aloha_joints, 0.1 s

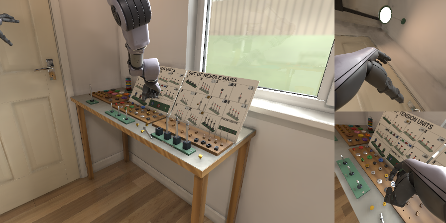R joints -47 32 104 21 -20 38, 207 -399 128, 2 31 -95, 95 -31 -8, 9, tips 16 30 108, 22 63 110, 5 44 74, -11 40 66, -27 37 60. L joints -57 15 135 0 28 0, 289 257 455, 92 -15 -37, -34 20 -92, 96, tips 15 12 123, 26 -105 124, 5 -106 125, -16 -106 122, -40 -102 103. Torso joints 778. Base. Camera -752 -495 434, 93 -2 -35, -2 -100 1
[-1.003, 0.256, 2.354, 0.008, 0.497, -0.008, 1.00, 0.015, 0.012, 0.123, 0.026, -0.105, 0.124, 0.005, -0.106, 0.125, -0.016, -0.106, 0.122, -0.040, -0.102, 0.103, -0.818, 0.554, 1.820, 0.358, -0.341, 0.671, 0.09, 0.016, 0.030, 0.108, 0.022, 0.063, 0.110, 0.005, 0.044, 0.074, -0.011, 0.040, 0.066, -0.027, 0.037, 0.060, 0.778, 0.000, 0.000, 0.000]

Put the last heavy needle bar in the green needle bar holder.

[-1.004, 0.257, 2.355, 0.012, 0.497, -0.012, 1.00, 0.015, 0.012, 0.123, 0.026, -0.105, 0.124, 0.005, -0.106, 0.125, -0.016, -0.106, 0.122, -0.040, -0.102, 0.103, -0.857, 0.542, 1.783, 0.667, -0.124, 0.435, 0.09, 0.016, 0.030, 0.108, 0.022, 0.064, 0.109, 0.005, 0.044, 0.075, -0.011, 0.040, 0.066, -0.027, 0.037, 0.059, 0.778, 0.000, 0.000, 0.000]
